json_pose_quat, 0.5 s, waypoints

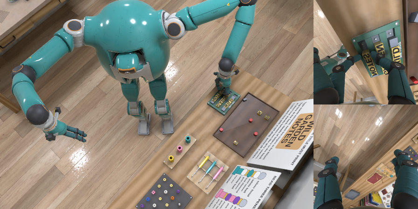R 529 -228 339, 0 0 -100, 0 100 0, 126, tips 0 -75 146, 12 74 147, -12 74 147. L 175 468 39, 1 1 -100, 91 41 2, 63, tips 0 19 145, 12 -104 128, -12 -18 148. Base. Camera 910 274 1361, -45 -11 -89, 0 99 -12
{"right": {"position": [0.529, -0.228, 0.339], "rotation": [0.001, 0.000, 1.000, 0.001], "gripper": 0.126, "thumb": [0.000, -0.075, 0.146], "index": [0.012, 0.074, 0.147], "middle": [-0.012, 0.074, 0.147]}, "left": {"position": [0.175, 0.468, 0.039], "rotation": [0.004, 0.544, 0.839, 0.007], "gripper": 0.063, "thumb": [0.000, 0.019, 0.145], "index": [0.012, -0.104, 0.128], "middle": [-0.012, -0.018, 0.148]}, "base": [0.000, 0.000, 0.000]}

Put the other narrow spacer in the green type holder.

{"right": {"rotation": [0.001, 0.000, 1.000, 0.000]}, "left": {"position": [0.184, 0.485, 0.058], "rotation": [0.000, 0.478, 0.878, 0.006], "gripper": 0.065, "thumb": [0.000, 0.022, 0.145], "index": [0.012, -0.103, 0.128], "middle": [-0.012, -0.019, 0.148]}, "base": [0.000, 0.000, -0.001]}
